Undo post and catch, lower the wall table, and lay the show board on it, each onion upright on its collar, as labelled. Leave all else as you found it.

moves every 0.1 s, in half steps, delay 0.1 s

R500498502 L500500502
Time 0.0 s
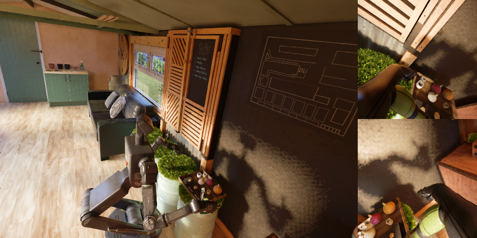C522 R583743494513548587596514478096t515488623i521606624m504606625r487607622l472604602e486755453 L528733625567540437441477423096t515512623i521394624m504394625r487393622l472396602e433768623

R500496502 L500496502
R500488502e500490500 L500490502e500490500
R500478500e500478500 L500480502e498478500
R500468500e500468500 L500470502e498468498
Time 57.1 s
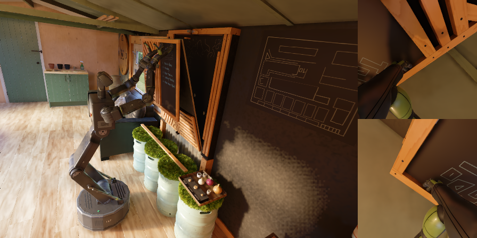C522 R466496650495400491587492549096t515464606i521630607m504628610r487631604l470624585e450605602 L435495702489401500413510451096t515536606i521370607m503369607r487369604l469375583e385603715

R442516462 L436514473
R445516464m498506499 L438516473m500499501
R449516467m498505499 L441516476
R453518468 L443516478m500500502
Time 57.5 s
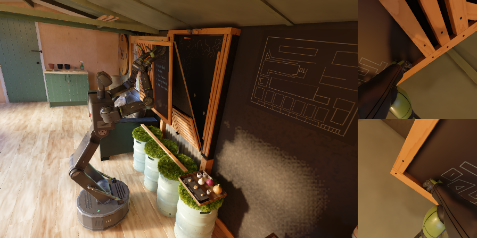C522 R451502642496400492587492549096t515464606i521630607m503630609r487631604l470624585e453609597 L421501694490400500413508452096t515536606i521370607m503368606r487369604l469375583e382606721

R455518468m498505499 L445518480502500486500
R456520470m499504499 L446520481m500501503
R460520471 L448520481m501502503
R462520473 L450518483m501503504
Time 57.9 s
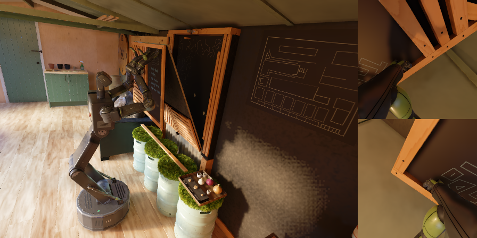C522 R438509634496400492587492549096t515464606i521630607m503631608r487631604l470624585e455611594 L409508687491400501413508452096t515536606i521370607m503367606r487369604l469375583e380608724

R466518476 L454514486
R479510482 L465508492m502503504
R492502488m500503500 L478498498
R503494496 L491490507m502504505
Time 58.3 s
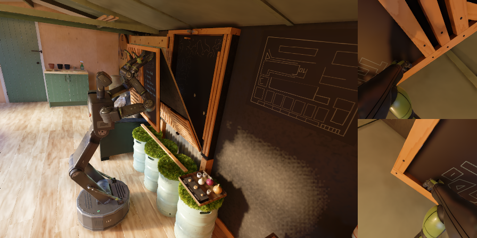C522 R430514629496400492587492549096t515464606i521630607m503631607r487631604l470624585e455611594 L400514682492400501412507452096t515536606i521370607m503368607r487369604l469375583e380608725

Rm501503500
hold
Rm501502501 Lm503505505
Lm503506505
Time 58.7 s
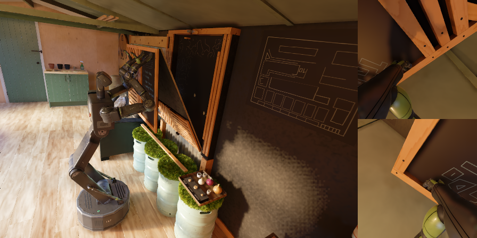C522 R429514629496400492587492549096t515464606i521630607m503632607r487631604l470624585e455611594 L400514682492400501412507453096t515536606i521370607m503368607r487369604l469375583e380609725

R519488505m501501502
L504482513m503506506 B499500500
R519486505 L506482513 B497500500
R519486505m502502501 L506482515 B496500500
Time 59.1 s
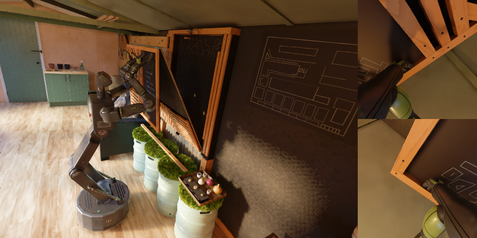C522 R430515630496400492586492550096t515464606i521630607m503630608r487631604l470624585e455612593 L401514682492400501412507452096t515536606i521370607m503369608r487369604l469375583e379609725

R519486505 L504480515m503505505 B496500500
R521484506m502503501 L506480515 B495500500
R523484506 L509480516m504506505 B494500500
R525486506 L511480518 B493500500
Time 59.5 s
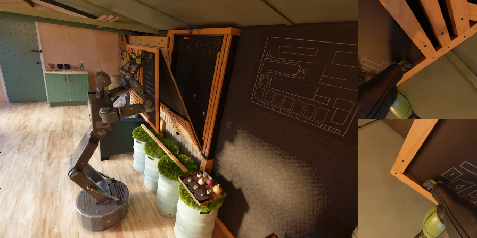C522 R430515630496400492586492550096t515464606i521630607m504630608r487631604l470624585e453612592 L401514682492400501412507453096t515536606i521370607m503369608r487369604l469375583e378609724

R529486509 L513480518 B492500500
R531486509 L515482521 B492500500
R531486509 L517482521 B491500500
R534486512 L519482521m503507505 B490500500
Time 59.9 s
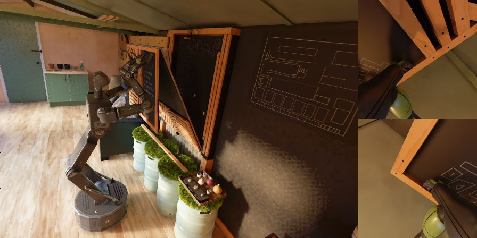C522 R430515630496400492586492550096t515464606i521630607m504631608r487631604l470624585e450614590 L401514682492400501412507453096t515536606i521370607m504369608r487369604l469375583e375611722

R534486512 L520480524 B489500500
R534486512m501502500 L520482524m503507505 B489500500
R536484512 L520482524 B488500500
R536484514 L522482524 B487500501
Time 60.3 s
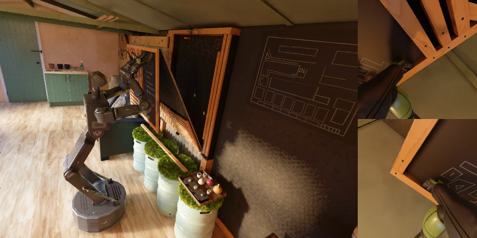C522 R430515630496400492586492550096t515464606i521630607m504630608r487631604l470624585e446615588 L401514682492400501412507453096t515536606i521370607m504369608r487369604l469375583e371612720

R538486515 L522482524 B486500501
R538486515 L522482524 B486500500
R538486515 L522480526 B486500500
R538486517 L524480526 B485500500
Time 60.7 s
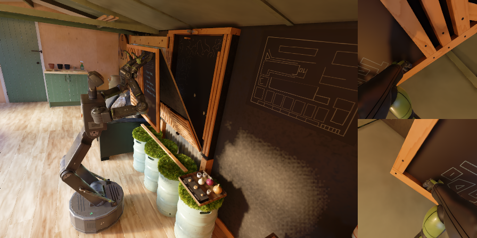C522 R430515630496400492586492550096t515464606i521630607m504630608r487631604l470624585e441617586 L401514682491400501412507452096t515536606i521370607m504369608r487369604l469375583e366614717

R540486517 L526482527 B484500500
R540486517 L524482526 B484500500
R540486515m501503501 L524482524 B484500500
R542486517 L526482527 B484500500
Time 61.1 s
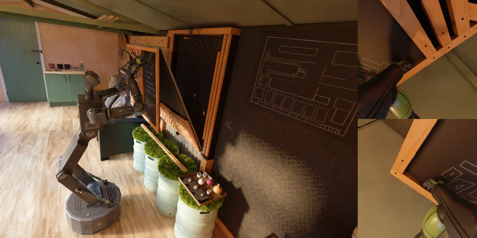C522 R430515630496400492586492550096t515464606i521630607m504630608r487631604l470624585e435618583 L401514682491400501412507452096t515536606i521370607m505369608r487369604l469375583e361615713

R542486517 L528482527m502507504 B484500500
R542486515m500504500 L528482527 B483500500
R542486515 L528482527 B483500500
R540486517 L526482527 B483500500
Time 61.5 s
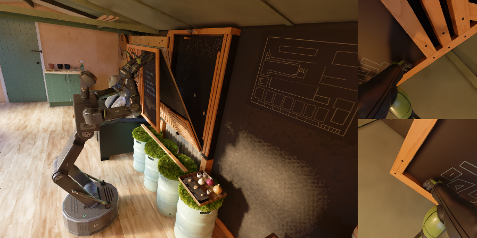C522 R431515630496400492586492550096t515464606i521630607m504630609r487631604l470624585e428619581 L401514682491400501412508452096t515536606i521370607m505370608r487369604l469375583e356616709

R540486517 L526482527 B483500501
R540486517m500504499 L528484527m501507505 B483500501
R538484515m499505499 L526484527 B483500500
R538484517 L526484527 B483500500
